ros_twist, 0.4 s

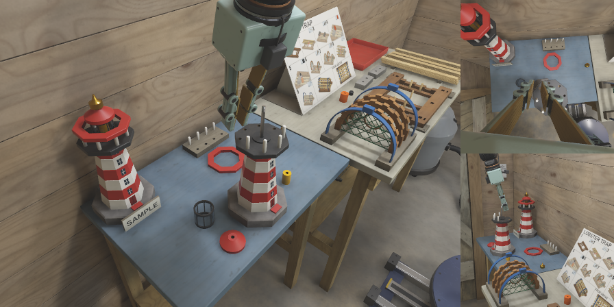R 754 628 285, 27 -6 -96, -23 -97 0, 22. Camera 374 1061 664, 52 -57 -64, -74 -67 0

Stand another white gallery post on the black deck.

twist: {linear: {x: 0.216, y: -0.016, z: -0.083}, angular: {x: -0.02, y: -0.06, z: 0.18}}
gripper: {position: 0.022}
